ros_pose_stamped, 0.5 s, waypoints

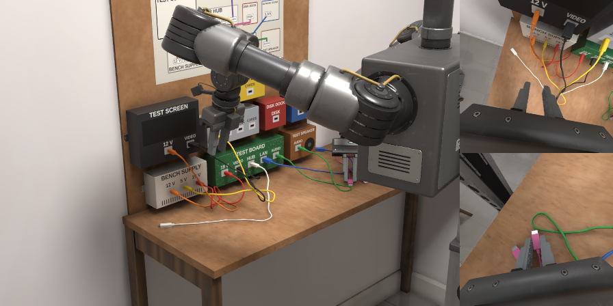R 390 -284 16, -30 49 -82, 85 52 0, 16. L 535 160 214, 26 -3 -96, -9 -100 0, 26. Base. Camera -489 1357 780, 60 -73 -35, -78 -63 -2
right_pose: {position: {x: 0.3901, y: -0.2839, z: 0.0155}, orientation: {x: -0.466, y: -0.831, z: -0.149, w: 0.264}}
right_gripper: {position: 0.0158}
left_pose: {position: {x: 0.5354, y: 0.1597, z: 0.2142}, orientation: {x: 0.990, y: -0.044, z: 0.133, w: 0.008}}
left_gripper: {position: 0.0257}
base: {forward: 0.0000, left: 0.0000, turn_left: 0.000}

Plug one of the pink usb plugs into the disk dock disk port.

right_pose: {position: {x: 0.3905, y: -0.2837, z: 0.0254}, orientation: {x: -0.470, y: -0.830, z: -0.148, w: 0.261}}
right_gripper: {position: 0.0078}
left_pose: {position: {x: 0.5365, y: 0.1590, z: 0.2141}, orientation: {x: 0.990, y: -0.044, z: 0.132, w: 0.007}}
base: {forward: 0.0001, left: 0.0000, turn_left: 0.000}
